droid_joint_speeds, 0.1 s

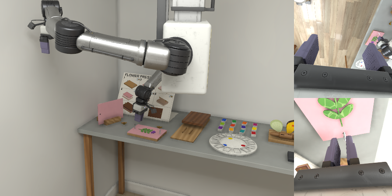R joints -2 74 -52 119 -148 54 -102, 263 -408 87, 16 -5 -99, 36 93 1, 16. L joints 99 7 -79 67 -86 101 45, 595 -17 560, 4 -6 -100, -27 -96 5, 94. Torso joints 682. Base. Camera -1 1304 774, 12 -95 -30, -99 -13 1

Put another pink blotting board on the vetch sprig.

[0.08, 0.28, 0.17, -0.08, 0.84, -0.34, 0.16, 0.75, 0.00, 0.00, 0.00, 0.00, 0.00, 0.00, 0.00, 0.00, 0.000, 0.000, 0.000, 0.00]
